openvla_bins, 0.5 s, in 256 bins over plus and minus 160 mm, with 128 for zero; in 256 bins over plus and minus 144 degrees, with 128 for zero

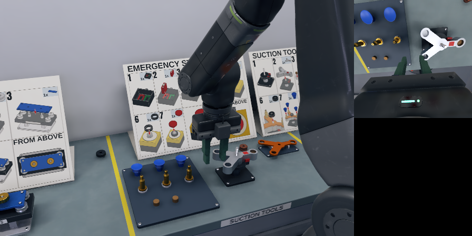R 96 99 778, 1 89 46, 95 -15 27, 34. Base. Camera 548, -1 -89 -46

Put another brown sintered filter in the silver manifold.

62 174 108 128 128 128 79 128 128 128
